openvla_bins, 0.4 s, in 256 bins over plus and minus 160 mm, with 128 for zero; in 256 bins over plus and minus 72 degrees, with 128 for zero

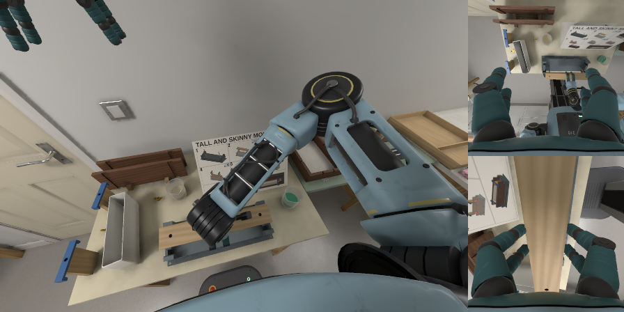R -53 212 480, -6 44 89, 21 88 -42, 54, tips 19 -35 130, 19 35 131, -19 35 131, -19 -35 131. L -266 -198 256, 0 64 77, 97 -18 15, 112, tips 19 66 131, 19 -66 131, -19 -66 131, -19 66 131. Base. Head -13 50. Camera 1573, 0 -64 -77

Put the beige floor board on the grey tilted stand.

127 132 137 125 129 128 88 128 128 128 128 128 128 128 128 128 128 128 128 128 128 128 128 128 128 255 128 128 128 128 128 128 128 128 128 128 128 128 128 128 128 128 128
